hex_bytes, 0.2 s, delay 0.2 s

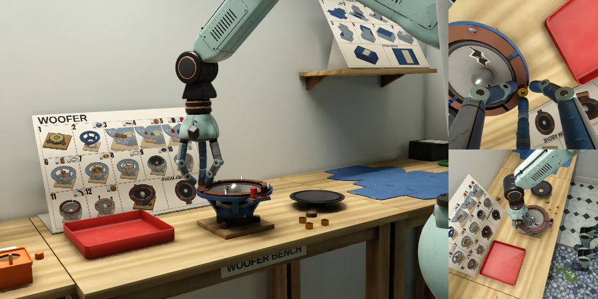R -60 207 1037, 0 100 1, -82 0 57, 24, tips 0 -20 147, 17 10 147, -17 10 147. Base. Camera 321, 0 14 99, 100 3 0

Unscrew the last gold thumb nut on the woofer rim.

8008008007FA801D06D4D800800800800800800800800800800800800
